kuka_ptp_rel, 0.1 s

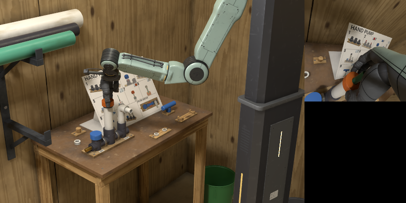R joints -57 18 88 -38 -101 80, 468 371 999, 1 1 -100, 85 -53 0, 46, tips 19 22 149, 31 87 150, 8 87 150, -14 51 68. Torso joints 835. Base. Camera -1163 1301 1801, 75 -53 -40, -58 -81 0

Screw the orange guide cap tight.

PTP_REL {A1 0.05, A2 1.23, A3 -1.88, A4 0.10, A5 -1.82, A6 3.60}
GRIP(30.8)
SET_index({index_x 0.1, index_y 1.0, index_z 0.1})
